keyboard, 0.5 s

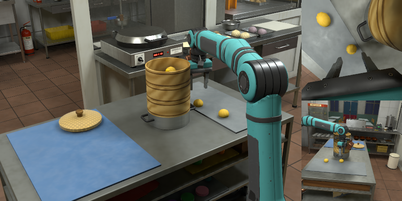R 189 629 1511, 0 100 0, -98 0 -21, 59. Base. Camera 736, -2 42 91, 100 4 0

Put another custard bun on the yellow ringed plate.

> d1 f14 q1
